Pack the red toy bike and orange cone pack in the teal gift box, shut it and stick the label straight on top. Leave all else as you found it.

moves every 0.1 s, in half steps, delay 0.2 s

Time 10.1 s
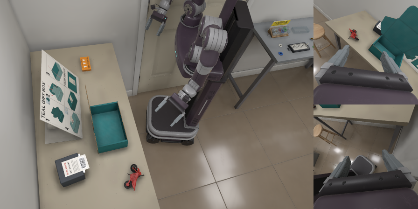C557 R531782571464573442428518567094e560673596 L543764398437551442426482565094e581665436

hold
B501504497
B505515488
B511530476
L496504491 B516543466
B519552459
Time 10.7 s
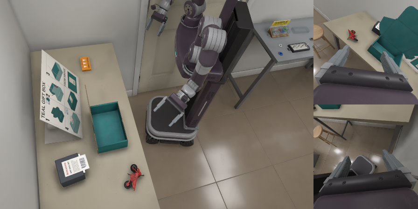C557 R531782570463572442429518568094e561673594 L540763397435550443427482567094e579665434

B520556456
B519554457
B517547463
B513535472
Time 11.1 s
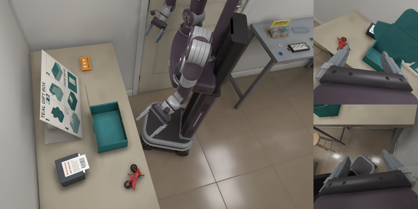C557 R528782555456573447438518576094e561673578 L516764382429551451436482574094e562665417

B507521483
hold
hold
R506498504
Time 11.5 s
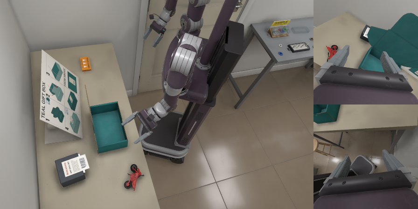C557 R526782547453573451444518581094e561673567 L501765376426551456441482579094e548665406

hold
hold
hold
hold
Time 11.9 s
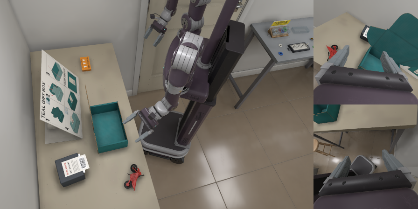C557 R527782548453573450443518580094e561673566 L503764377426551456441482579094e548665406

hold
R502496502 L481502539508514501500
R500494500 L461506571516528499500
R500494500 L452508587520534499500
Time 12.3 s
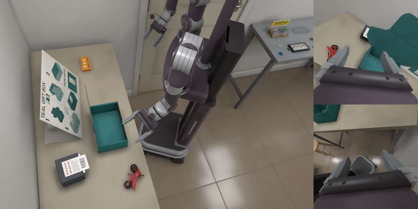C557 R527782548453573450443518580094e561673566 L502764377426551457442482579094e548665406

R500494500 L454508585518534499500
R500492500 L454506587518536497500
R500492500 L456506587516538497500
R500494500 L458504583514538497500
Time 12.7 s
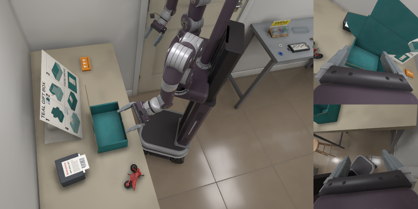C557 R527780548453573450443518580094e561672566 L492766394419556482461471587094e543664408

R500494500 L460506581512538497497
L460504579510540497500
R500496500 L462506581510542497500
R500496500 L462504579508540499500
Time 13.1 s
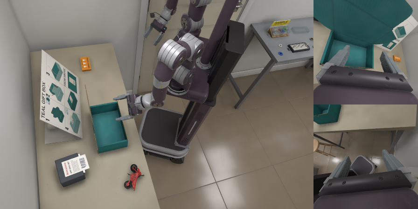C557 R527779548453573450443518580094e562671565 L484767411419559509483464592091e536664410

R500494500 L464504578506538498500
R500494500 L464504578504540498500
R502492500 L464504580502542498500
R502492500 L464504578502540498500
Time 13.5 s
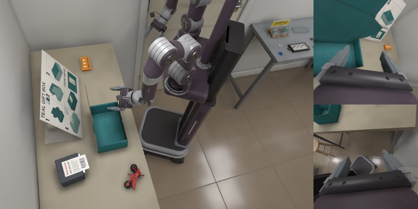C557 R526779548453573450443518580094e562670565 L476768425425559530505460591091e528665413

R500492500 L464504578500540498500
R500494500 L464504578498540500500
R502494500 L462504579498540502497
R502492500 L462504581498540502500
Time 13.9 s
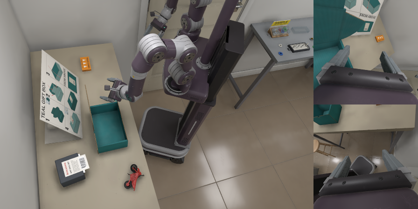C557 R526777548453573450443518580094e562669564 L468770443440560553533459585091e519667418

R502492500 L460504583496540502500
R500494500 L460504583494540504500
R500494500 L458504585492538505500
R502494500 L456504589491538507500
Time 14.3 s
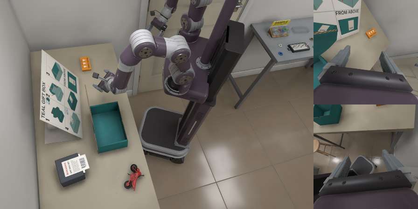C557 R526776548453573450443518580094e563668563 L459771460457562566556461573088e510670426

L453504591491536509500
R502496500 L453506593489536511500
R502494500 L451506593489534513497
R502492500 L447506594489532515500
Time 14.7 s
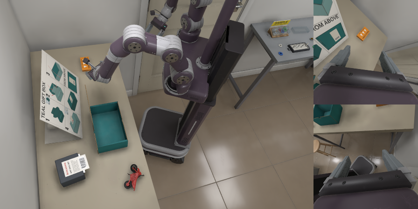C557 R526775548453573450443518580094e563667563 L450773479472565571575469558088e502674436

R502492500 L445504598489530517500
R502494498e496494506 L445504596489526519500e487522535
R502494498 L445504594488524521500
R502492498 L443504598490522525500
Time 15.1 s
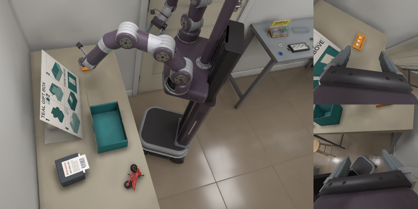C557 R526774548453573450443518580094e563666562 L439775499482569570589481541085e495681448

R502492500 L445506592492516526500
L466502560495508518500
hold
hold
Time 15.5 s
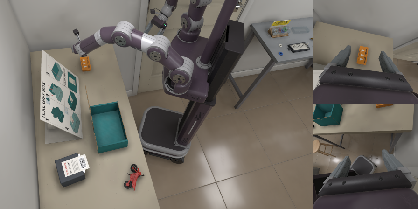C557 R526773548453573450443518580094e563665562 L428777518482571568596498528085e490691460

L500496498
hold
hold
hold
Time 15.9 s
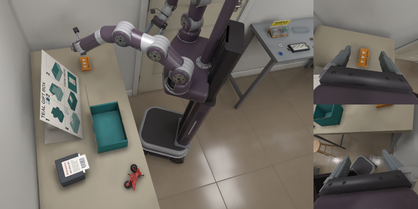C557 R527773548453573450443518580094e563665563 L427776519480571568596500528085e490692461

hold
R502496496 L504496496
hold
hold
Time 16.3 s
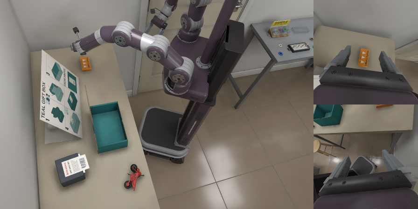C557 R526773548453573450443518580094e563665563 L427776519480571568596500528085e490692461

R502498498 L502498498500502500500
hold
hold
R502504498 L502502498
